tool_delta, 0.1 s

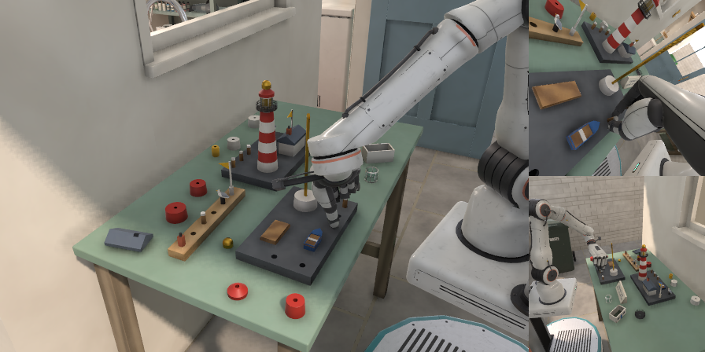R 148 612 834, 22 97 5, -3 -5 100, 1, tips 21 51 177, 22 82 179, 9 64 90, -14 60 80, -32 60 72. Base. Camera 666, -1 51 86, 100 2 0

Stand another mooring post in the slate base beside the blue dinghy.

R500500499500500500502t501498500i499503500m500500500r500500500l501499500 B500500500
